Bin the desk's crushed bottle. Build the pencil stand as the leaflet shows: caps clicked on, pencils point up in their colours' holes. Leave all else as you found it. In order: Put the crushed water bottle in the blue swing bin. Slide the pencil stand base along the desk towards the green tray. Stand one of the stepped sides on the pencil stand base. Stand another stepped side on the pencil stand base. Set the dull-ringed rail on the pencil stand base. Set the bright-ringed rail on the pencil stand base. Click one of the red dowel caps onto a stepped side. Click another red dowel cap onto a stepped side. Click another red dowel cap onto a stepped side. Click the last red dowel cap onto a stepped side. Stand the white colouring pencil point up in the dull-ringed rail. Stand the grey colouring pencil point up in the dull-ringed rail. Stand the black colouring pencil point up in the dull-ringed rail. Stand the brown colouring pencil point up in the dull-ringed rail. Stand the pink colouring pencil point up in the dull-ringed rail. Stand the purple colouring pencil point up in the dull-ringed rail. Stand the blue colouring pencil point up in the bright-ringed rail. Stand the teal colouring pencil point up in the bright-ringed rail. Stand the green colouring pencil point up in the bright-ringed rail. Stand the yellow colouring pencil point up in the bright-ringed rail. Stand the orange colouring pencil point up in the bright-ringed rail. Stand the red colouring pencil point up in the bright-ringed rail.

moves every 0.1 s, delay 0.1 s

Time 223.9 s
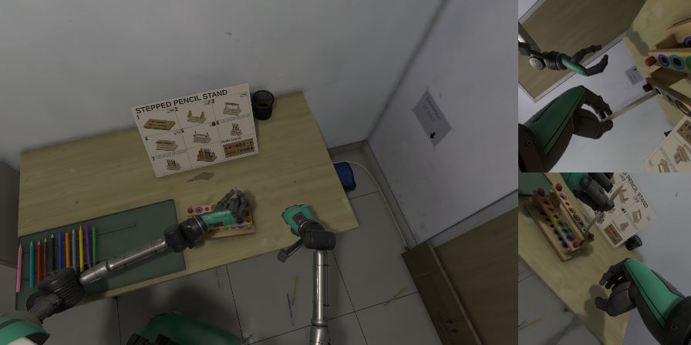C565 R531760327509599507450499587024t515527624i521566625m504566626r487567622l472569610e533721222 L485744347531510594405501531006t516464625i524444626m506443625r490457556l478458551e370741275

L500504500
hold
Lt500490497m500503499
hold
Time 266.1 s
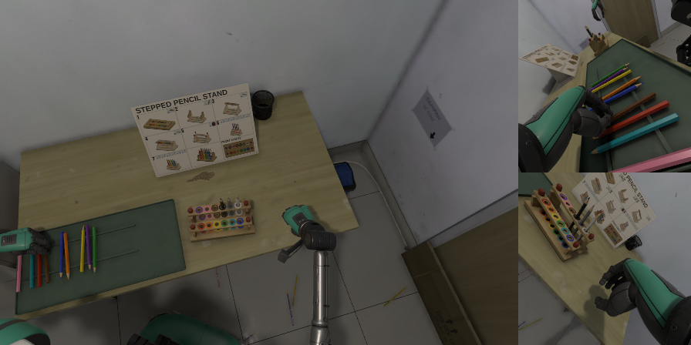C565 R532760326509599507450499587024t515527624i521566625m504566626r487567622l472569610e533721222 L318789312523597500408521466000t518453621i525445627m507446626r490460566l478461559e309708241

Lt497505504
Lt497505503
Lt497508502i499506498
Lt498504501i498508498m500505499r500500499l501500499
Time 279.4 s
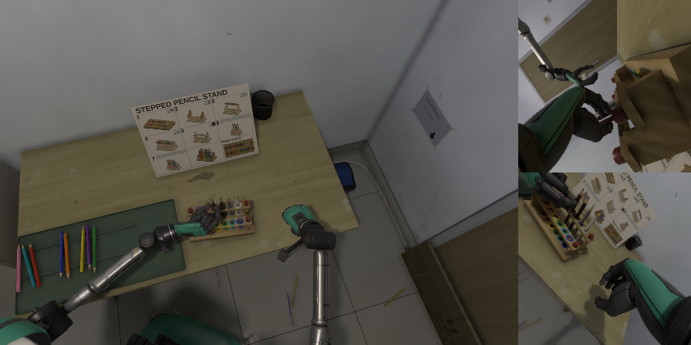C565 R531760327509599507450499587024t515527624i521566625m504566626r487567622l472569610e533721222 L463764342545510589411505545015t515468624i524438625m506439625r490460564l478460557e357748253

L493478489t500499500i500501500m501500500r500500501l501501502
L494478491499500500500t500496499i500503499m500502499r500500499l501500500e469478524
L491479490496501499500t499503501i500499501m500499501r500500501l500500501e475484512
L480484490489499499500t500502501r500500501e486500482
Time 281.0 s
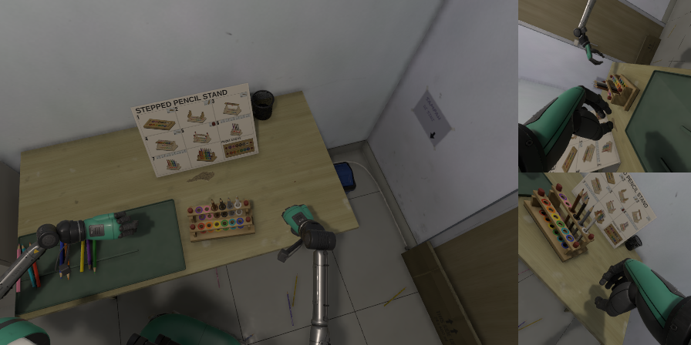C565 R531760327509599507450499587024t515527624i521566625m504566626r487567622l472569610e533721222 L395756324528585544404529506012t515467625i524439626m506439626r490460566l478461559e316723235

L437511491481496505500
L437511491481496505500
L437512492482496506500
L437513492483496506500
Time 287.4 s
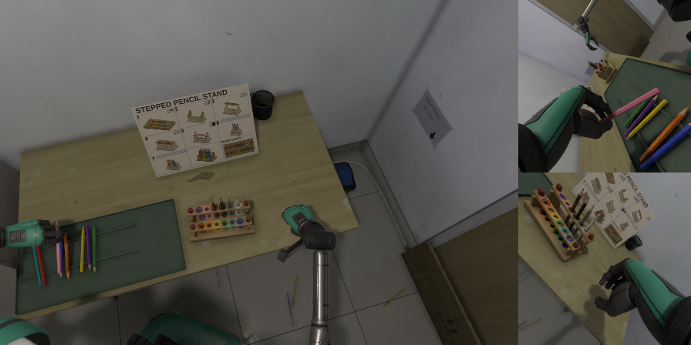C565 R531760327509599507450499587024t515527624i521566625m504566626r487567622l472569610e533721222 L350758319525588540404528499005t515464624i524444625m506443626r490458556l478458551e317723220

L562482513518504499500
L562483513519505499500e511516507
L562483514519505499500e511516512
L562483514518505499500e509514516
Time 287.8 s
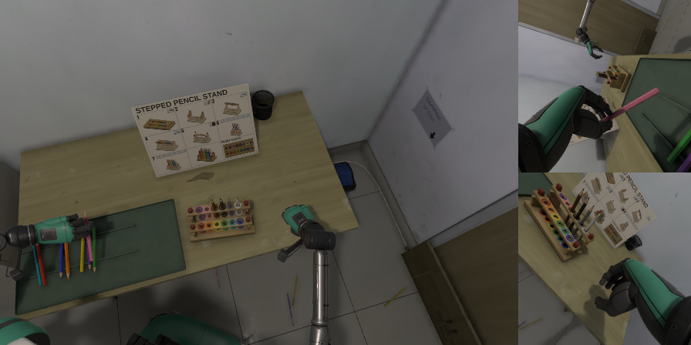C565 R531760327509599507450499587024t515527624i521566625m504566626r487567622l472569610e533721222 L375750325528575560404526512005t515464624i524444625m506443626r490457556l478458551e321728222

L562483514518505499500
L561484514518505499500
L561485515519505499500
L562486515519505499500
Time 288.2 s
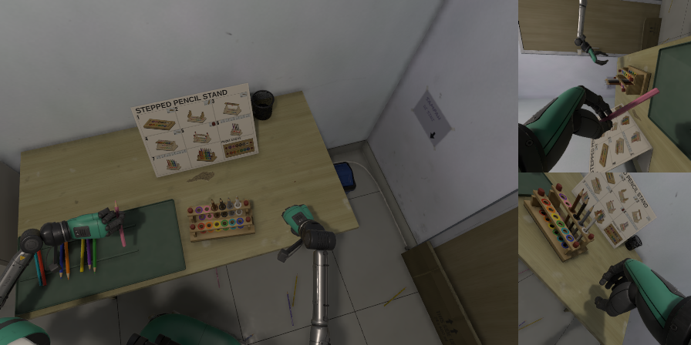C565 R531760327509599507450499587024t515527624i521566625m504566626r487567622l472569610e533721222 L401743331533558575405522524005t515464624i524444625m506443626r490457556l478458551e324733233

L563488515519505499500e524519533
L563491515519505499500
L563493516519505499500
L563496516519505500500
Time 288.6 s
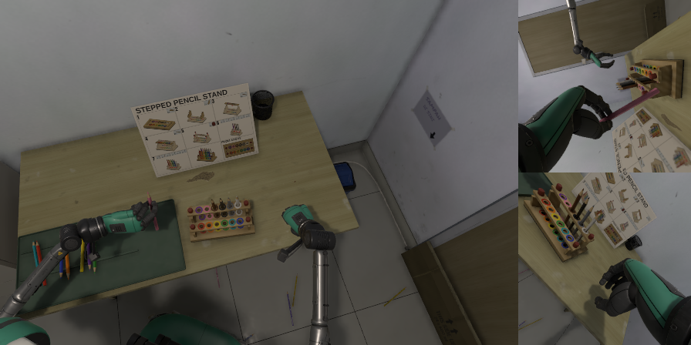C565 R531760327509599507450499587024t515527624i521566625m504566626r487567622l472569610e533721222 L428737338538536585408515535005t515464624i524444625m506443626r490457556l478458551e336741246

L564497516519505500500
L561499515518505500500
L546507512513504500500
L529514507508503500500
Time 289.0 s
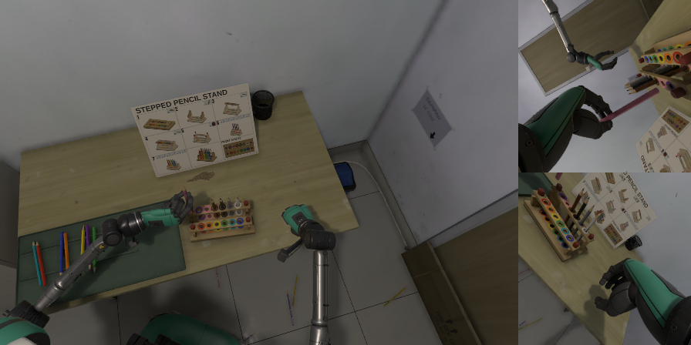C565 R531760327509599507450499587024t515527624i521566625m504566626r487567622l472569610e533721222 L450735344543516589410506543005t515464624i524444625m506443626r490457556l478458551e349745255

L514515503
L504511501502501500500
L500507500
hold
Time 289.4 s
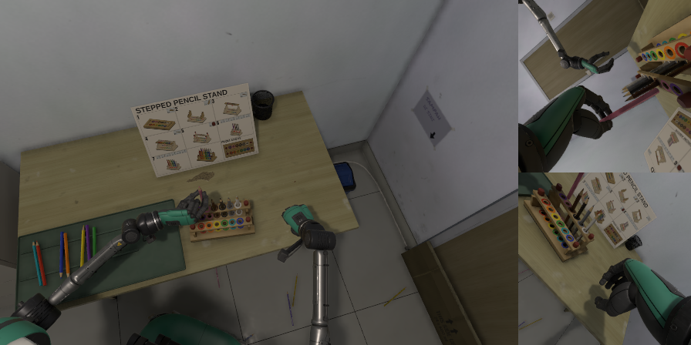C565 R531760327509599507450499587024t515527624i521566625m504566626r487567622l472569610e533721222 L458740345546509589411503545005t515464624i524443625m506443626r490457556l478458551e353745258

L501501500
hold
hold
hold
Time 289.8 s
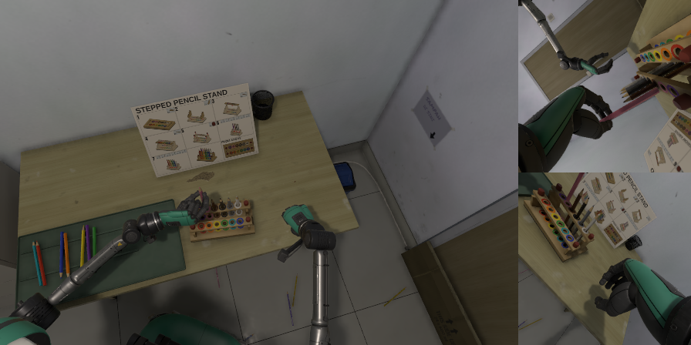C565 R531760327509599507450499587024t515527624i521566625m504566626r487567622l472569610e533721222 L459741345546509589411503546005t515464624i524443625m506443626r490457556l478458551e353745258

L500502498502500499500
L500505497504500497500e494498500
L499508498504500497500e494499499
L499508499e498500497
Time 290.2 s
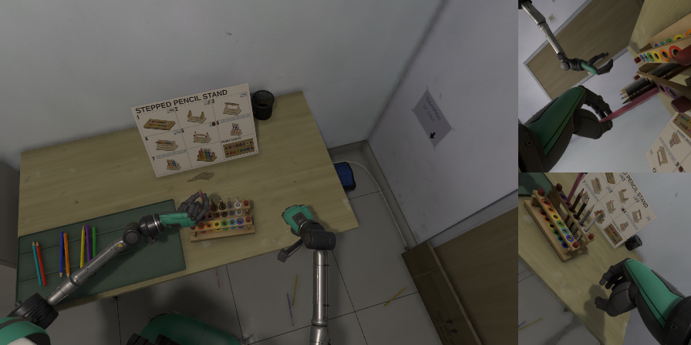C565 R531760327509599507450499587024t515527624i521566625m504566626r487567622l472569610e533721222 L459742345546504589411504546005t515464624i524443625m506443626r490457556l478458551e352745258

L499508499501500499500e502502496
L500506499
L500505500
hold
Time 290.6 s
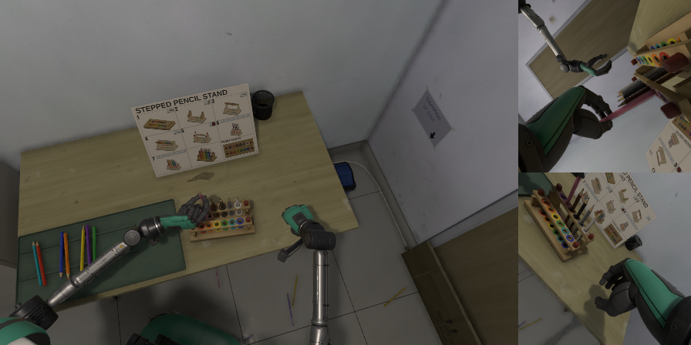C565 R531760327509599507450499587024t515527624i521566625m504566626r487567622l472569610e533721222 L458745344546502589411504546005t515464624i524443625m506443626r490457556l478458551e352746257

hold
L500500500
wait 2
L500512500
L500524500
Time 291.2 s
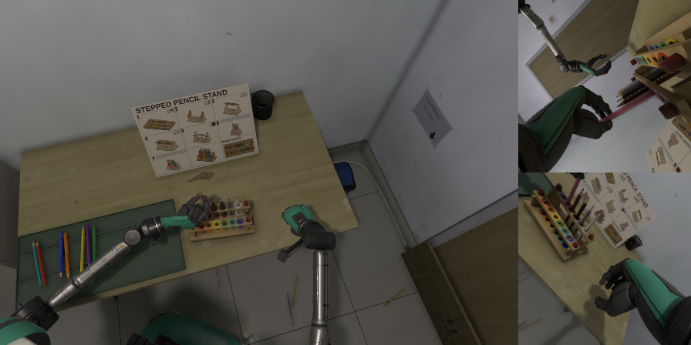C565 R531760327509599507450499587024t515527624i521566625m504566626r487567622l472569610e533721222 L458746345546502589411504546005t515464624i524443625m506443626r490457556l478458551e353746256

L500530499
L500529500
L500526500
L500522500
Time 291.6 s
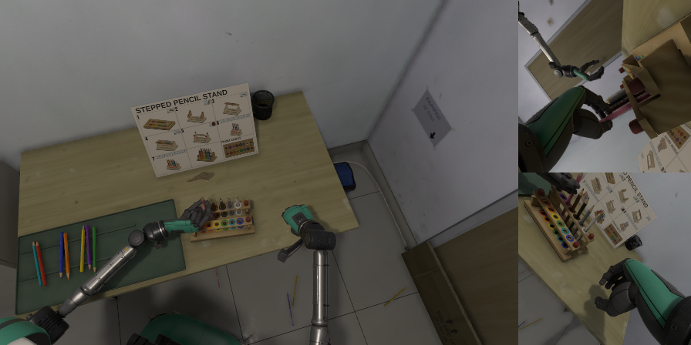C565 R531760327509599507450499587024t515527624i521566625m504566626r487567622l472569610e533721222 L459758345546503589411504546005t515464624i524443625m506443626r490457556l478458551e359750250

L499516500
L499511500
L499506500
L500503500
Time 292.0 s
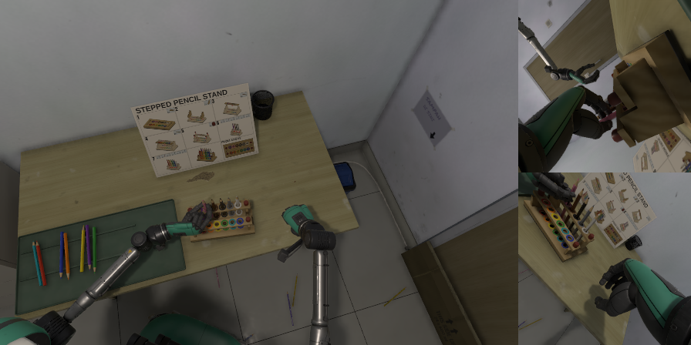C565 R531760327509599507450499587024t515527624i521566625m504566626r487567622l472569610e533721222 L458765345546502589411504546005t515464624i524443625m506443626r490457556l478458551e364751247

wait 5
L500499500
hold
hold
hold
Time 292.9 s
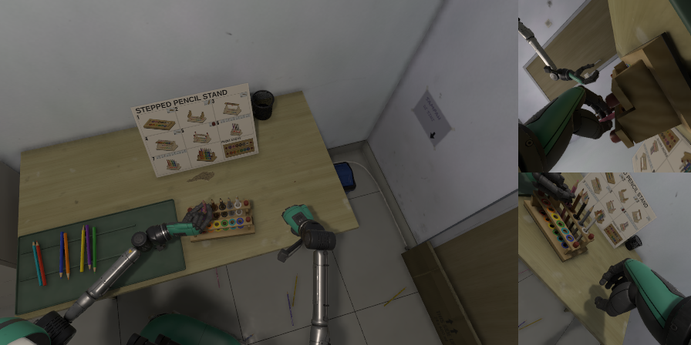C565 R531760327509599507450499587024t515527624i521566625m504566626r487567622l472569610e533721222 L458765345546503589411504546005t515464624i524443625m506443626r490457556l478458551e364751247

Lt500495499i499503500m500502499
L500500499t500499500i500501500m500501500
Lt500501500i500499500m500499500
Lt500501500i500498500m500498500
Lt500502500i500497500m500497500
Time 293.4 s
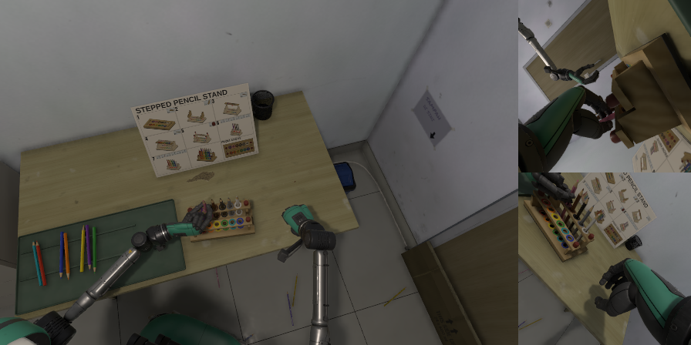C565 R531760327509599507450499587024t515527624i521566625m504566626r487567622l472569610e533721222 L458765344546503589411504546008t515465625i524443626m506442626r490457556l478458551e364752247

Lt500503500i500497500m500497500
Li500497500m500497500r500501501l500501501
Lr500503503
Lr500502506l501502505
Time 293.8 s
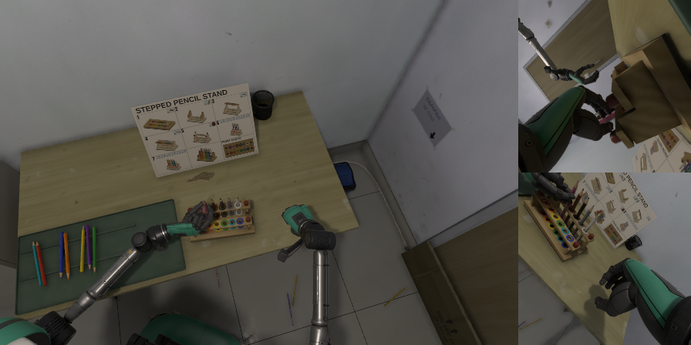C565 R531760327509599507450499587024t515527624i521566625m504566626r487567622l472569610e533721222 L458765344546503589411504546014t515468625i524439626m506438626r490458556l478458551e364752247

Ll500501503
Ll501502506
L499500499r500500502l500501504
L497497495r500500502l501501504
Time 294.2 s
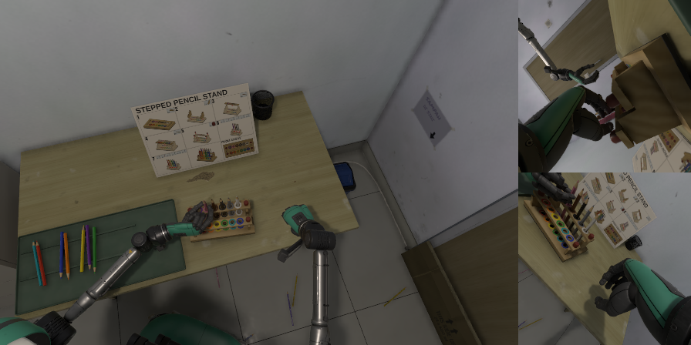C565 R531760327509599507450499587024t515527624i521566625m504566626r487567622l472569610e533721222 L458765344546503589411504546015t515468625i524438626m506438626r490460562l479461557e364752247

L493492486r500500502
L489480480500500501500t500494499i500506499m500506499r500500503
L486466479500502503500e456486504
L483467481498506509500t500496500i500503500m500503500e443472525
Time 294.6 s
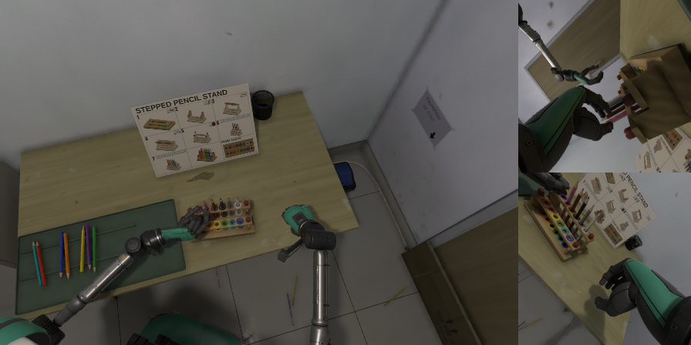C565 R531760326509599507450499587024t515527624i521566625m504566626r487567622l472569610e533721222 L454757338547504588411503546007t515464624i524443625m506442625r490460565l479461559e352749246

L479485487496511517500t501496499i499502499m500501499r500499500
L475500493495514523500t500499500i500501500m500502500r500500501
L474505496494515526500t500498500i500501500r500500501
L473506495493515527500t500495498i500502499m500503499r500500498l500499498
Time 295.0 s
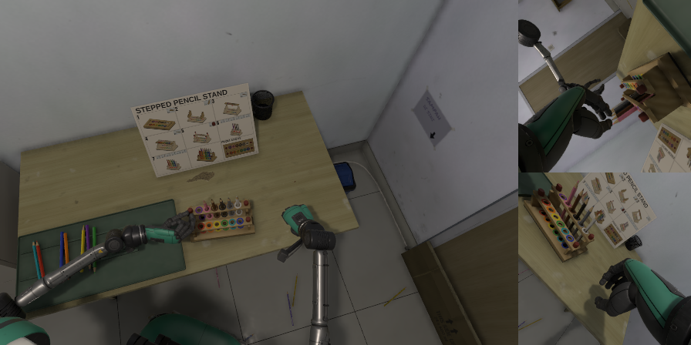C565 R531760327509599507450499587024t515527624i521566625m504566626r487567622l472569610e533721222 L445755333557524578424481562003t515462624i524444625m506444625r490460566l479461559e333733260

L473506495493516527500t500500501i500501500m500501500r500500499l500499500
L472506496494517526500t500501500r500500501l500500501
L470506496494517526500t500503501i500499501m500499501r500500501
L470506495493518525500t500501500
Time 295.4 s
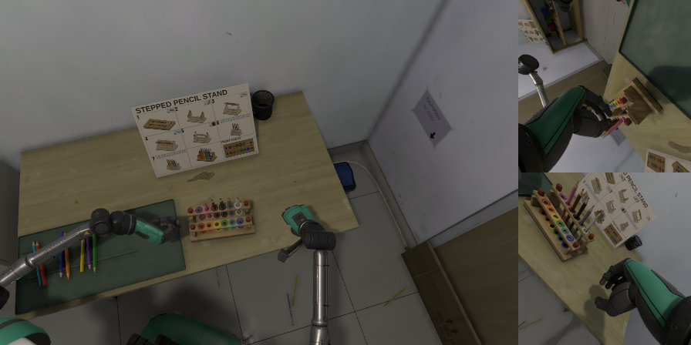C565 R531760327509599507450499587024t515527624i521566625m504566626r487567622l472569610e533721222 L435758330560549564447464577001t515461624i524445625m506445625r490460566l479461559e329724268

L469507495492519525500
L469508494492519524500
L468508494492520523500
L468508493492521522500
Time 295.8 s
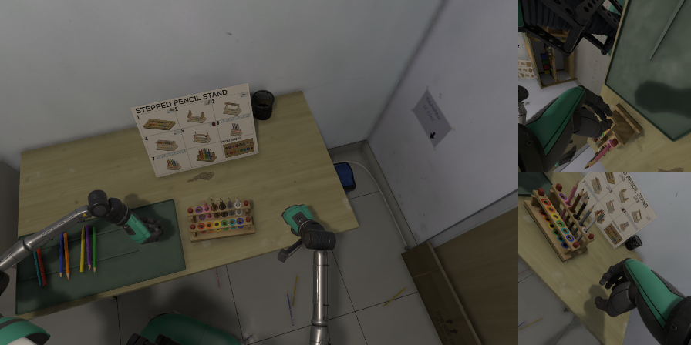C565 R531760327509599507450499587024t515527624i521566625m504566626r487567622l472569610e533721222 L420763327551576540489460591002t515462624i524445625m506445625r490460566l479461560e331717278

L467508492492522521500
L467509492491522521500
L467510492491522521500
L467510492491523521500e512491515
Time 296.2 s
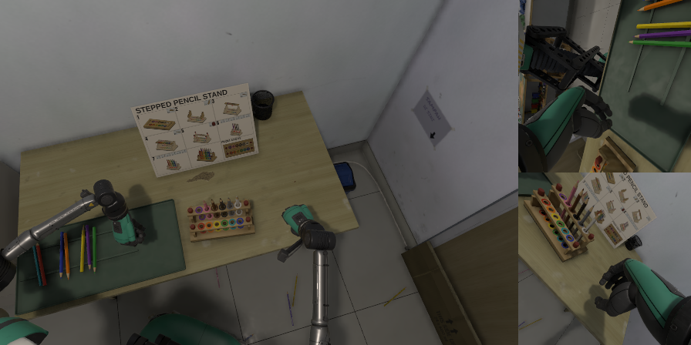C565 R531760327509599507450499587024t515527624i521566625m504566626r487567622l472569610e533721222 L407767323536591520523470593002t515462624i524445625m506445625r490460566l479461560e334715282

L467510491491523521500e509484517
L466511491491523521500e507481516
L465512489492523520500e506482513
L463512489494524518500e501482509
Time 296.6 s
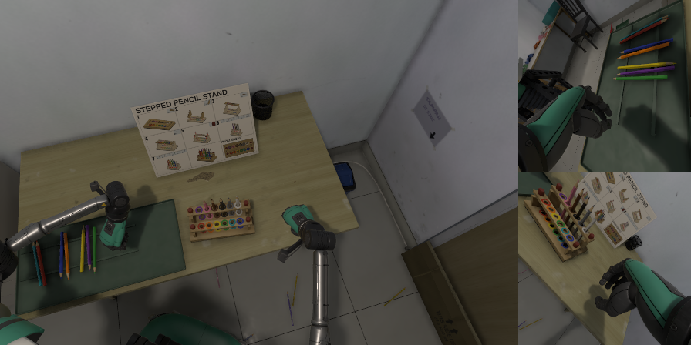C565 R531760327509599507450499587024t515527624i521566625m504566626r487567622l472569610e533721222 L389773318507600500562495579002t515462624i524445625m506445625r490460566l479461560e338708289

L460513487495526516500e496482505
L457515486497527514500e490481501
L454515485499528512500e485481496
L458514485500526509500e483486492
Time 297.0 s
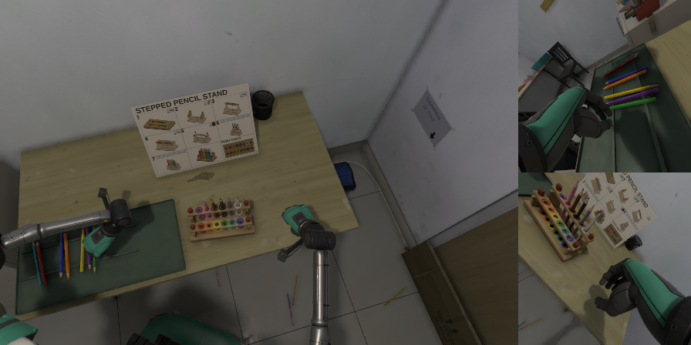C565 R531760327509599507450499587024t515527624i521566625m504566626r487567622l472569610e533721222 L373778314488599498584512554002t515462624i524445625m506445625r490460566l479461560e336702290

L467510488500520506500
L479507492500513504500
L487504495500508502500
L493502498500504501500
